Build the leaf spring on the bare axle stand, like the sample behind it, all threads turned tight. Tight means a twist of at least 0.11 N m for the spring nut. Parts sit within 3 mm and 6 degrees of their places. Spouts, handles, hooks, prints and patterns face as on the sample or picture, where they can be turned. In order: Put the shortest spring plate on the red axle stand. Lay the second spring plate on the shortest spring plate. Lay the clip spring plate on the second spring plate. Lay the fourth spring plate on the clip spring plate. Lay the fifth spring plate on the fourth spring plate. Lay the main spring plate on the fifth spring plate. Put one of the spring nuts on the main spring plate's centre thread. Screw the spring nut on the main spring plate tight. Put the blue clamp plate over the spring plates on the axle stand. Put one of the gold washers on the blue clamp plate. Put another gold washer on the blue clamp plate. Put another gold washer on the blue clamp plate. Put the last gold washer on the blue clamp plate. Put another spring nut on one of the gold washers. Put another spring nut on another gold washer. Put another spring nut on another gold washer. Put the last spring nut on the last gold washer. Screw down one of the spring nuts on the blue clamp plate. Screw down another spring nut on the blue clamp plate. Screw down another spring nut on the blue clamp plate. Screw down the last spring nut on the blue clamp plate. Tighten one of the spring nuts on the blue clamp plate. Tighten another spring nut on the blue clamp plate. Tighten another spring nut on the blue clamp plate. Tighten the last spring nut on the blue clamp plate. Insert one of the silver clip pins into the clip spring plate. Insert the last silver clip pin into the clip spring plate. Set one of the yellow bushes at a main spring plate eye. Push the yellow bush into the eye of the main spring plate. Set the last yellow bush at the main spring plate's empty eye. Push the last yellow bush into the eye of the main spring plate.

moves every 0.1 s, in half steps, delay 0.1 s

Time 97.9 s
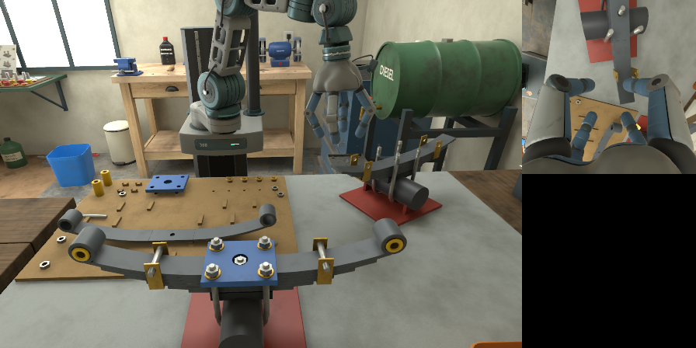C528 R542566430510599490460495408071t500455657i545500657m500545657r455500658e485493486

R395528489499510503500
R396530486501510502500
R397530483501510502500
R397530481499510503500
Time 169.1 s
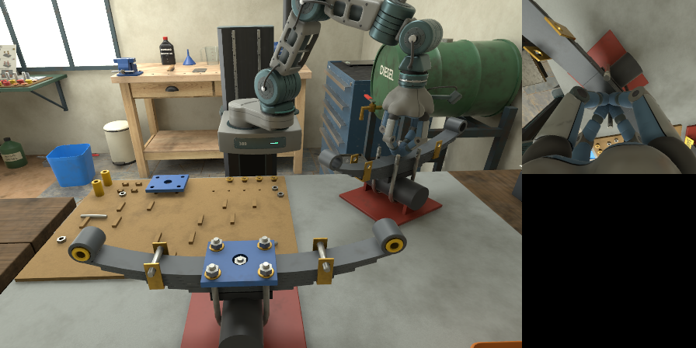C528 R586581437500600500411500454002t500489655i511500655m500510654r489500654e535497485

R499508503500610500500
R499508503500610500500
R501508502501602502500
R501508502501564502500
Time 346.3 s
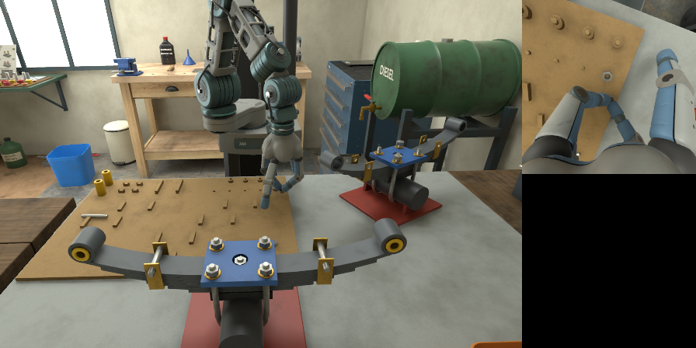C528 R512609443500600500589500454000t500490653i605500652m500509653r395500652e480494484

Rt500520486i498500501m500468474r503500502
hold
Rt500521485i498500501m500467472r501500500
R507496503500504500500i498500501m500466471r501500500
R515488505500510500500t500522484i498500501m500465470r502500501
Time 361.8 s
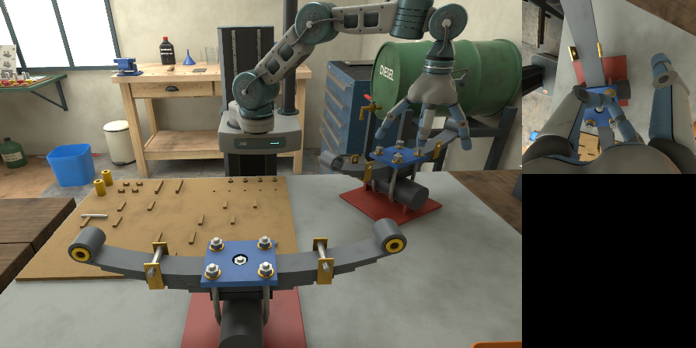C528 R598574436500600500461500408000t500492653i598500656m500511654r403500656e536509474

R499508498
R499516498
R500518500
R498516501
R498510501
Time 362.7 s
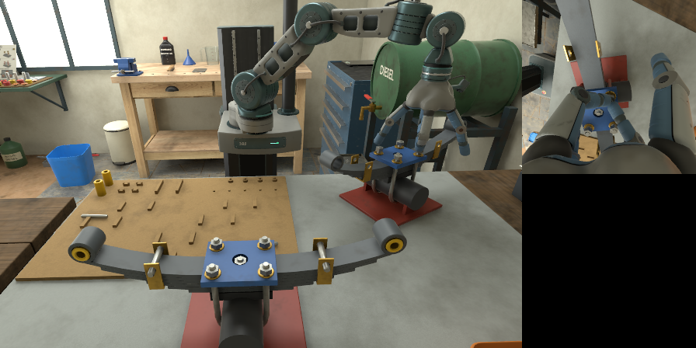C528 R597577436500600500461500408000t500492653i598500656m500510654r403500656e536510474

R502502499500538500500
R502502499502538499500
R502502499502538499500
R502502499500538500500e501506497
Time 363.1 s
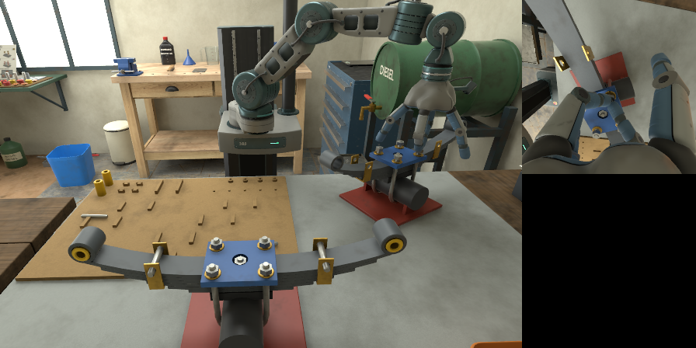C528 R597577436500600500440500420000t500492654i598500656m500510654r403500656e536509474

R502502499500536500500
R502502499500534500500
R502502499500534500500
R502502499500534500500
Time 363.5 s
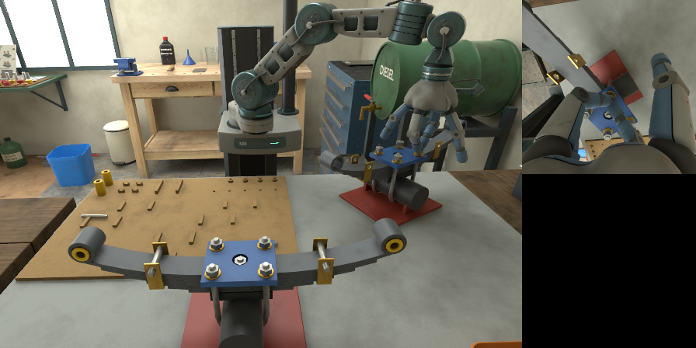C528 R598577436500600500421500439000t500492654i598500656m500510654r403500656e536510474

R501502497500532500500
R501502497500532500500
R501502497499534498500
R501502497499534498500
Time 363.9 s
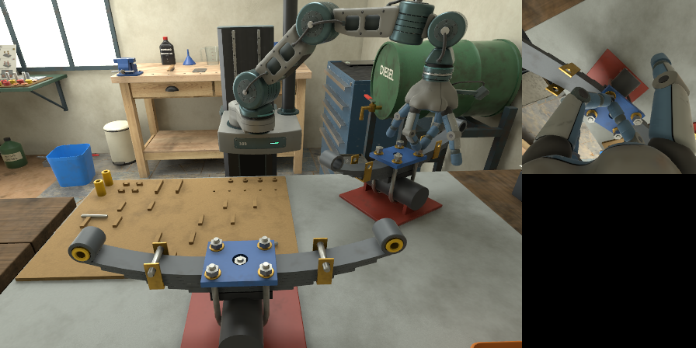C528 R598577436499600500409500459000t500492653i598500656m500510654r403500656e537509474

R501502497500534500500
R501502497500534500500
R501502497500532500500
R501502497500532500500
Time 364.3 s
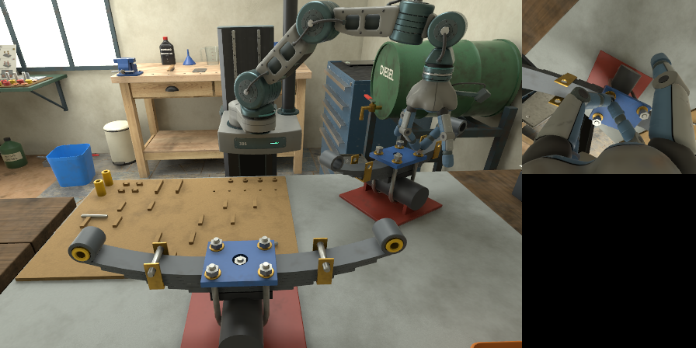C528 R598577436500600500401500483000t500492653i598500656m500510654r403500656e537509474

R501502497500534500500
R501502497499534498500
R500502496499534498500
R500502496500534500500
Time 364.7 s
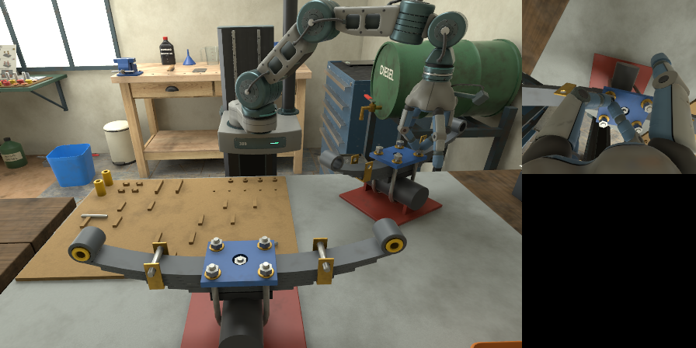C528 R598577436500600500400500508000t500492653i598500656m500510654r403500656e537508475

R500502496500534500500
R500502496500530500500
R500502496499520498500
hold
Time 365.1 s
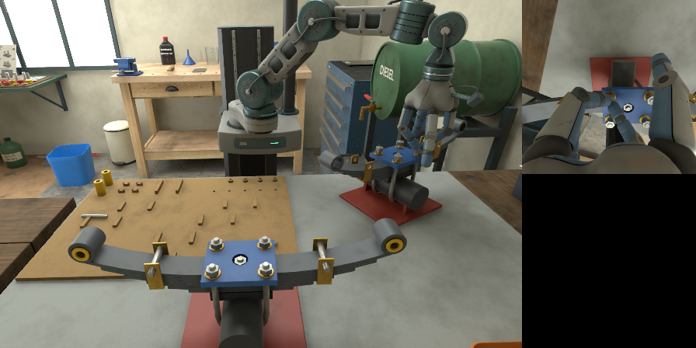C528 R598577436500600500405500531000t500492653i598500656m500510654r403500656e538508475

hold
R500502496500500500500t500524482m500463467
Rt500516488i507500496m500472478r493500497
Rt500499499i518500489m500493495r485500492
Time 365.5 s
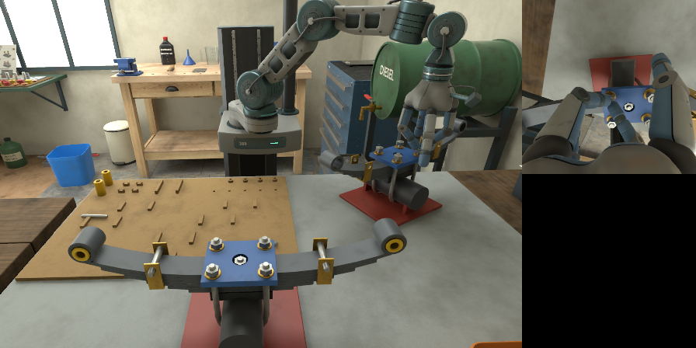C528 R598577436500600500406500534000t500492654i598500656m500510654r403500656e537508475

Rt500487504i518500489m500510503r480500488
Rt500485504i514500490m500513504r482500488
R501502497t500483505i513500490m500516505r486500490
Rt500493502m500514505r491500492
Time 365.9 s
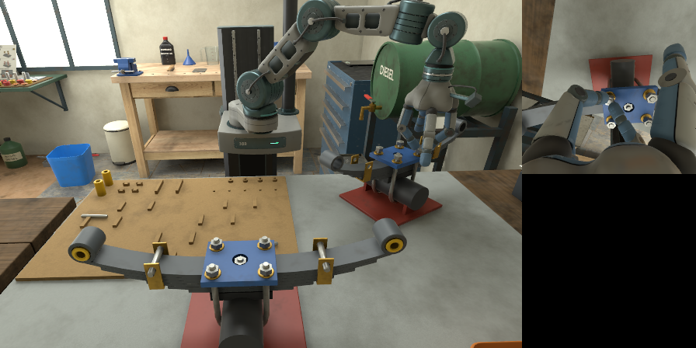C528 R598577435500600500406500534012t500483656i615500646m500514654r385500646e537508475

Rt500499501m500506502
R500496500t500502500m500499500
R500488500i501500499
R498478501
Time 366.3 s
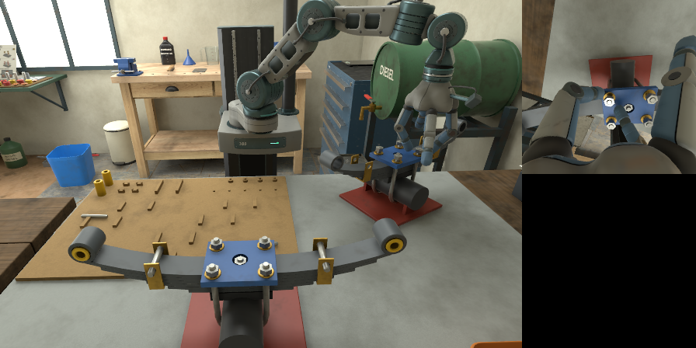C528 R598577435500600500406500534029t500477658i624500638m500525658r376500638e537508475

R498474501
R500476500
R502486499
hold
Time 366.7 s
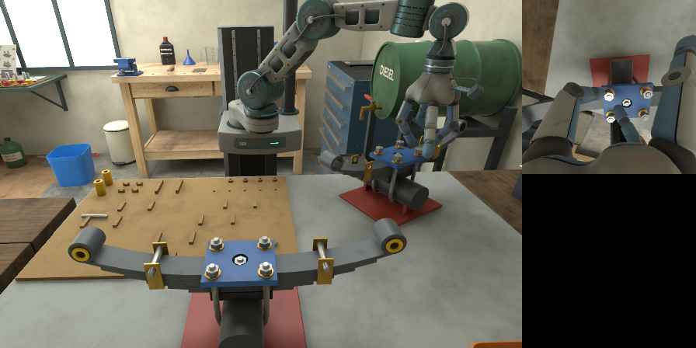C528 R598573435500600500406500534027t500477658i624500638m500523658r376500638e537507475

hold
hold
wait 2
Re504492507
Re509486513
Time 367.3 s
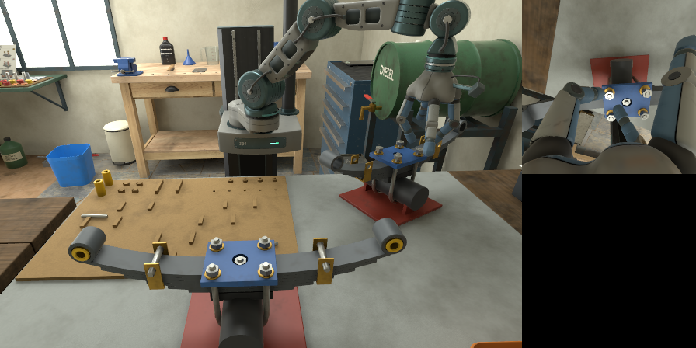C528 R598572435500600500406500534027t500477658i624500638m500523658r376500638e538507475

Re513484516
Re514486517
hold
Re508494509
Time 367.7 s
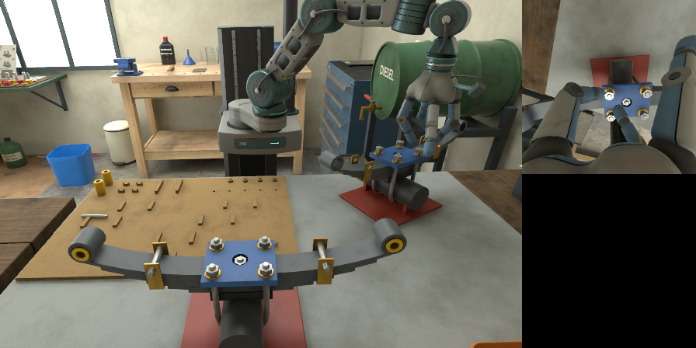C528 R598572435500600500406500534027t500477658i624500638m500523658r376500638e540504478

hold
hold
hold
hold
Rt500496501i498500501m500504501r502500501
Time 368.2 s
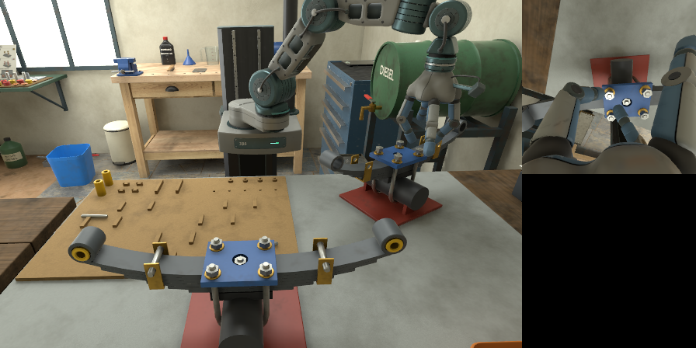C528 R598572435500600500406500534027t500477658i624500638m500523658r376500638e541503479

Rt500478506i491500508m500522506r509500508
Rt500452505i480500514m500548505r520500514
Rt500443500i474500517m500562500r526500517
Rt500451494i477500513m500552494r523500513
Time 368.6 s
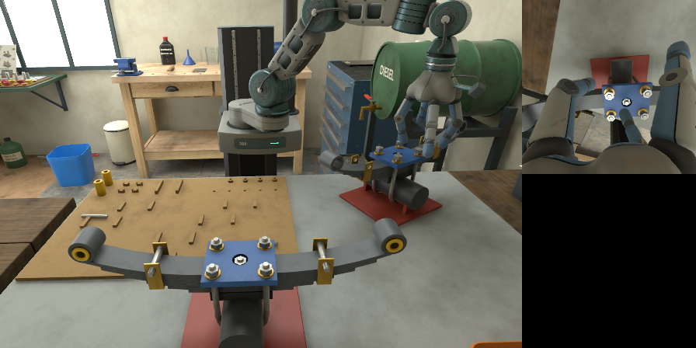C528 R598572435500600500406500534087t500445664i613500647m500551664r388500647e541503479

Rm500532493
Rt500487496
hold
Rt500500499i498500500m500500499r502500500
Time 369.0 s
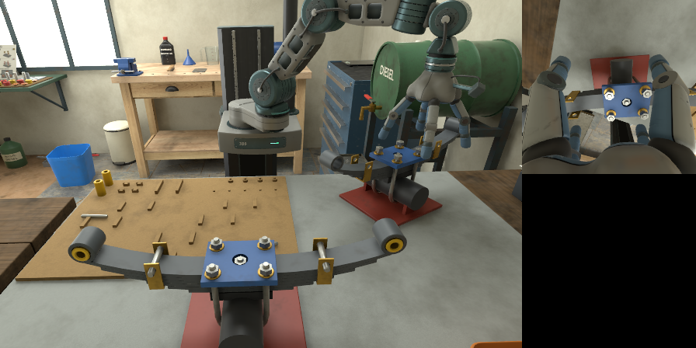C528 R598572435500600500406500534160t500407658i594500657m500592658r406500657e541503479

R500500500500492500500t500512500i487500500m500489500r513500500
R498500501500478500500m500488500
R498500501500452500500t500512500i488500500m500489500r512500500
R500500500500420500500t500511500i489500500m500489500r511500500
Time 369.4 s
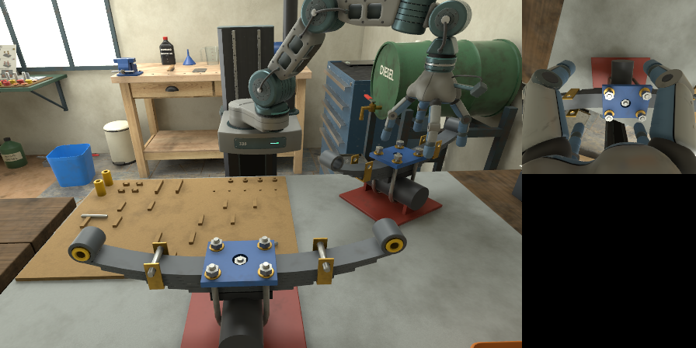C528 R598572435500600500403500522146t500418658i583500658m500583658r417500658e540503479

R500500500500402500500t500511500i488500500m500489500r512500500
R500500500500396500500t500512500i488500500m500489500r511500500
R498498501500394500500t500511500i489500500m500489500r511500500
R497498499500394500500t500511500i489500500m500489500r511500500
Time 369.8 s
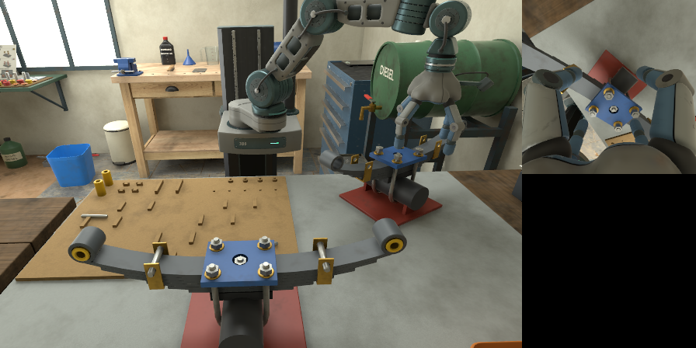C528 R598572435500600500412500452121t500431658i571500658m500571658r429500658e540504478

R500500500500394500500t500511500i489500500m500489500r511500500
R500500500500396500500t500512500i489500500m500489500r511500500
R500500500500396500500t500512500i488500500m500489500r511500500
R497500499500394500500t500512500i488500500m500489500r512500500e491510489
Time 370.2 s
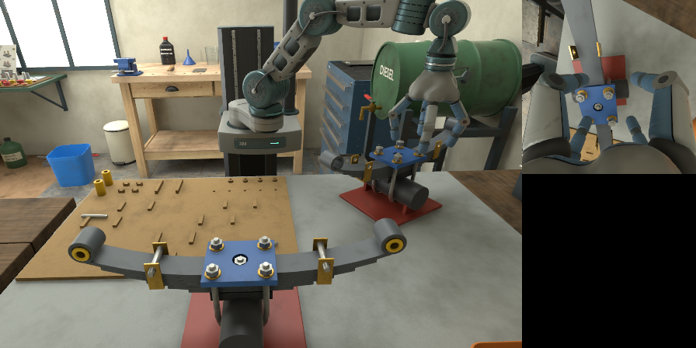C528 R598572435500600500472500404095t500445658i558500658m500559658r441500658e539505477

R498500501500394500500t500512500i488500500m500488500r512500500
R498500501500396500500t500512500i488500500m500488500r512500500
R501500502500394500500t500513500i487500500m500487500r512500500
R500500500500394500500t500513500i487500500m500487500r513500500
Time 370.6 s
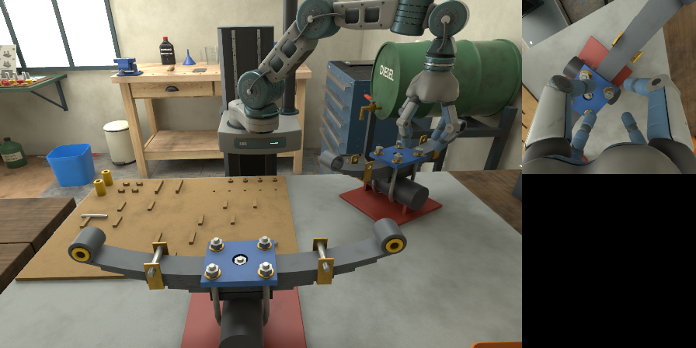C528 R598572435500600500548500412067t500460658i545500658m500546658r455500658e537507475

R499500498500396500500t500513500i487500500m500487500r513500500
R500498500500396500500t500512500i487500500m500486500r513500500
R500500500500394500500t500506500i487500500m500486500r513500500e497514492
R498500501500394500500t500505499i494500499m500493499r506500499
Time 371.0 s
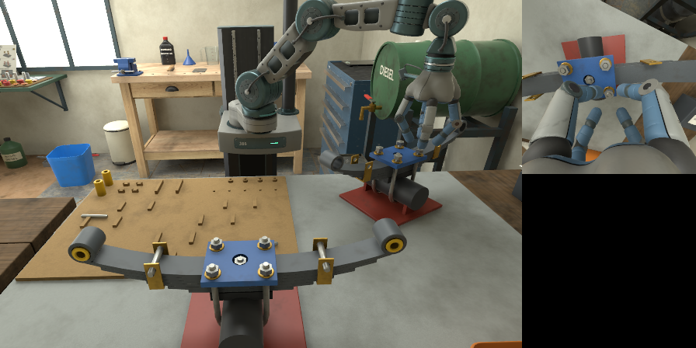C528 R598572435500600500596500472036t500475658i530500658m500530658r469500658e537508475

R497500499500396500500i494500499m500494499r506500499
R500500500500394500500t500504499i496500498m500496498r504500498
R501500502500394500500t500507497i490500496m500490496r510500496
R500498500500394500500t500502500i497500499m500496499r503500499e497512495
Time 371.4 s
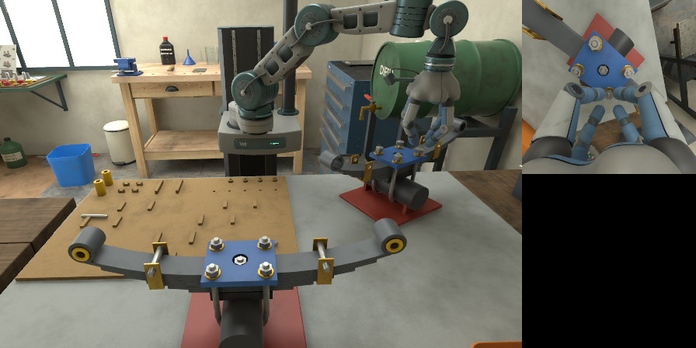C528 R598572435500600500588500548024t500479657i522500657m500523657r477500657e536510473

R498500501500394500500t500505498i492500497m500491497r509500497
R500500500500396500500t500496502i504500502m500504502r497500502
R497500499500396500500
R497500499499394498500t500495502i505500503r495500503
